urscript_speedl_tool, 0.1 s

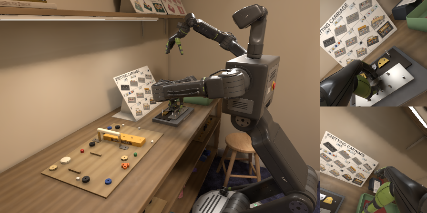R 90 189 1438, 0 100 0, -80 0 59, 96, tips 15 -12 123, 21 106 124, 4 106 125, -13 107 122, -28 104 102. L 97 524 1263, 0 100 0, 86 0 -51, 20, tips 15 -29 124, 24 -64 126, 6 -64 126, -10 -42 58, -22 -41 53. Base. Camera 574, -1 37 93, 100 1 0

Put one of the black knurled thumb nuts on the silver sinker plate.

speedl(in_tool([0.000, 0.000, 0.000, 0.00, 0.00, 0.00]), a=5) # right
rq_move(0) # right
set_thumb([0.000, 0.000, 0.000]) # right
set_index([0.000, 0.000, 0.000]) # right
set_middle([0.000, 0.000, 0.000]) # right
set_ring([0.000, 0.000, 0.000]) # right
set_little([0.000, 0.000, 0.000]) # right
speedl(in_tool([0.000, -0.004, -0.010, 0.00, 0.00, 0.00]), a=5) # left
rq_move(198) # left
set_thumb([0.000, 0.000, 0.000]) # left
set_index([0.000, 0.000, 0.000]) # left
set_middle([0.000, 0.000, 0.000]) # left
set_ring([0.000, 0.002, 0.019]) # left
set_little([-0.001, 0.000, 0.013]) # left
set_base([0.000, 0.000, 0.00])
